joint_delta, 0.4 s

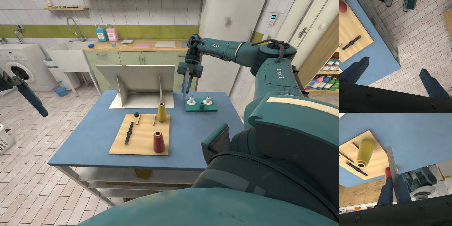R joints 115 74 -118 72 -52 103 56, 399 -458 202, -22 50 -84, -85 -52 -9, 11. L joints 116 22 -93 86 -67 98 -115, 460 69 318, 0 0 -100, 0 100 0, 110. Torso joints 434. Base. Head -44 42. Camera 90 -58 509, 54 -52 -67, -69 -72 0

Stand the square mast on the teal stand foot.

R476627515469570420640489 B500500500
